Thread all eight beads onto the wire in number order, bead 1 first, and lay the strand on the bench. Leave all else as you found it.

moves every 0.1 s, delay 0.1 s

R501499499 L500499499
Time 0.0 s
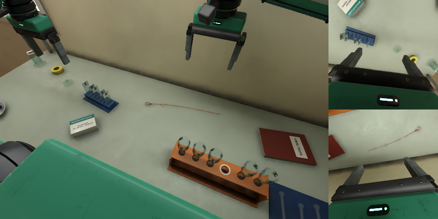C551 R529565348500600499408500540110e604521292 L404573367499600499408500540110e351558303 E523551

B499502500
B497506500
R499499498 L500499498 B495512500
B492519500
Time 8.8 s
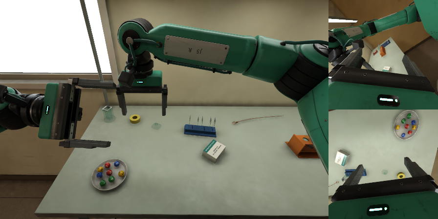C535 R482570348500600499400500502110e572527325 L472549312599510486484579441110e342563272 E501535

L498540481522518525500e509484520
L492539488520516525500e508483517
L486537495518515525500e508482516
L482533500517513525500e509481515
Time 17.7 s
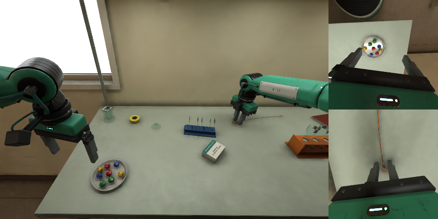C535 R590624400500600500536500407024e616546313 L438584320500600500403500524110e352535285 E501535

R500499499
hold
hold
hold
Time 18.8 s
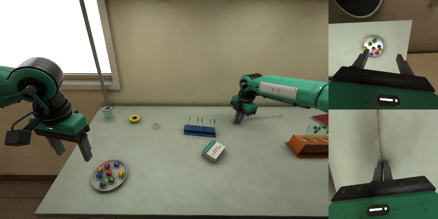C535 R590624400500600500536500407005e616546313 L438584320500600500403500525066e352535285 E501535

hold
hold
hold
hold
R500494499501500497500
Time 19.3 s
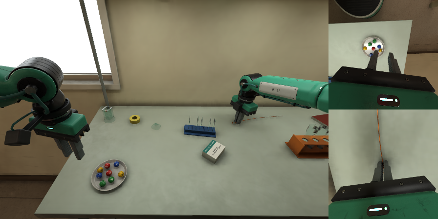C535 R590624400500600500536500407004e616546313 L438583320500600500403500525027e352535285 E501535

R500487499503500493500
R497481494506497491500
R494478486509492491500
R492480480510488494500
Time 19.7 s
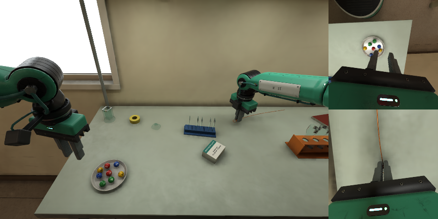C535 R589618399510599507540502408004e616541311 L438584320500600500403500525027e352535285 E501535

R490485476510486499500
R488489474510485501500
R488490474510484502500
R487489474510484502500
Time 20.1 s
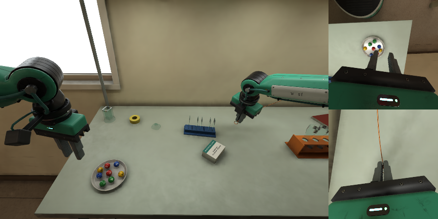C535 R584612389509596525559515420004e627534301 L438583320500600500403500525027e352535285 E501535

R487489474509484501500
R486489475509484501500e518498477
R486490477509484502500 L500500499
R486490478509484502500
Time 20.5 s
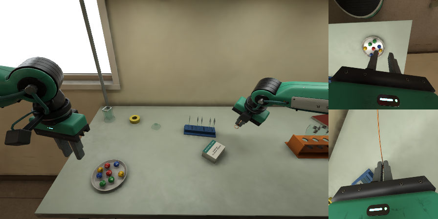C535 R578608378499592540576527440004e637534289 L438583320500600500403500525027e352535285 E501535

R485491479509483502500
R484491480509483503500
R484491481508483503500
R483492482508483502500
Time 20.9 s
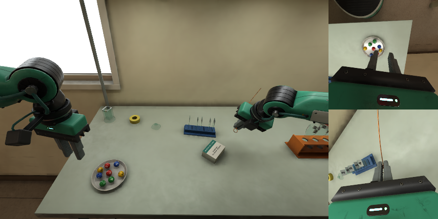C535 R571604370485585550586536465004e644537279 L438584320500600500403500525027e352535285 E501535

R483492483508483502500
R482493484507483503500e508506487
R482493484507483504500e506506489
R482493485507483503500e506506490
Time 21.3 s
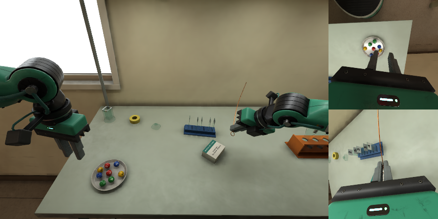C535 R564601363468578554591542493004e648540272 L438584321500600500403500525027e352535285 E501535

R482494486507483503500e504506493
R481494487507482503500
R481494488507482503500
R481495488506483503500
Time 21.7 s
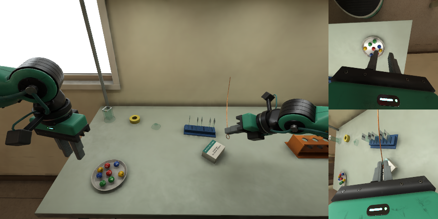C535 R554598357449570550586545525004e651544268 L438584321500600500403500525027e352535285 E501535

R481495487506483503500
R480495488507482504500
R480495488507482504500
R480495488508483504500
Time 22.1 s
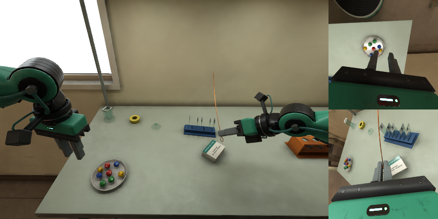C535 R546596352433562541573545551004e651547268 L438584321500600500403500525027e352535285 E501535

R479495488508484505500
R478495488509484505500
R478496488509484505500
R478496488509484506500
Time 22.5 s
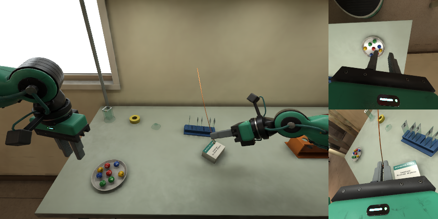C535 R538595347422554532558542570004e651551270 L438584321500600500403500525027e352535285 E501535

R478496488510484507500
R478496488510485507500
R477496489510486508500
R476497489511486508500
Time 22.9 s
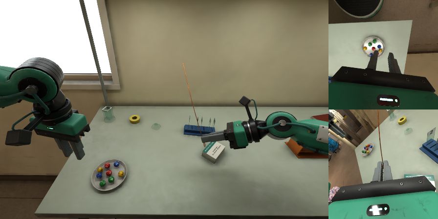C535 R527593342410540518533535588004e649561276 L438584321500600500403500525027e352535285 E501535

R477498489511487509500
R477497490511488510500 L506506502500500498500
R477497490511488510500e489525515 L515517506499500496500
R476498490511488510500 L524528510499500494500
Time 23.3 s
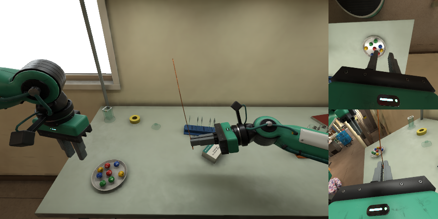C535 R516592338403525505511522597004e645572282 L441587322503600499403503524027e353536288 E501535

R476498490511489510500 L530536514498500491500
R477498490511489511500 L532540514498499490500e512517523
R477498489511489511500 L530541512499499491500e513517522
R480498490510490509500 L522538508499500493500e510518517
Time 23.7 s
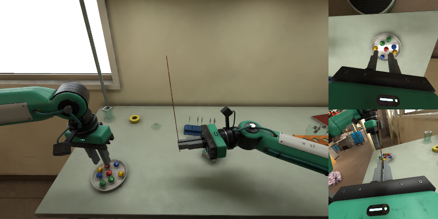C535 R507592335401511493494508600004e640582286 L453602327514599496404515523027e357541295 E501535

R485499492508492507500 L512533503e504516510
R491499495505495504500 L504522499500500498500
R496499497
hold
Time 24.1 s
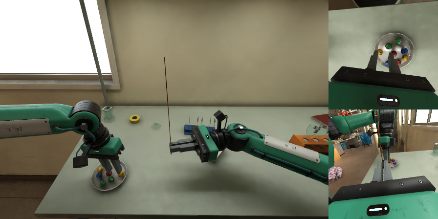C535 R502591332401504484484497599004e634590290 L458614328519598494405520523027e360547300 E501535

L501499499
hold
hold
L499499500
hold
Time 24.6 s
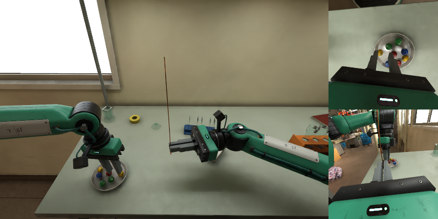C535 R502591332401504484484497599004e634590291 L458614329520598495405520523027e360547300 E501535

hold
R501500500 L501500500
L506501501500501500500
R500499499 L511503501
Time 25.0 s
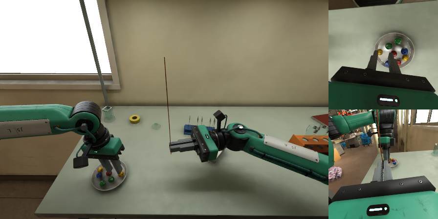C535 R502591333401504484484497599004e634591291 L458614329520598495405520524027e360547300 E501535

L509507500501501500500
L505510499
L502511498
L502510498
